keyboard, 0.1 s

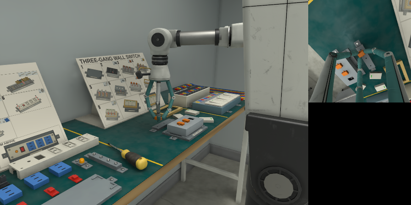R 21 308 890, 0 100 0, 12 0 99, 20, tips 0 -11 199, 19 11 199, -14 9 199. Base. Camera 359, 0 27 96, 100 -1 0

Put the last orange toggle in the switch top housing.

> d8 r9 x15
